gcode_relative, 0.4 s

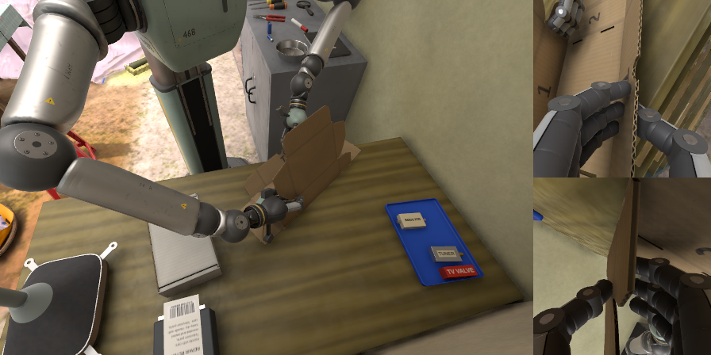R 545 -48 56, 6 90 -44, -83 -19 -52, 13, tips 0 -17 144, 23 14 146, 0 13 146, -23 14 146. L 400 91 35, 47 -65 -60, -82 -5 -58, 0, tips 0 12 144, 23 -1 144, 0 -4 146, -23 -8 146. Base. Camera 732 -359 674, -40 40 -82, 69 73 2

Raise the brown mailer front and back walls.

T1 G91 G1 X-11.8 Y-1.6 Z-4.5 A-1.4 B-4.9 C2.8 S16.0
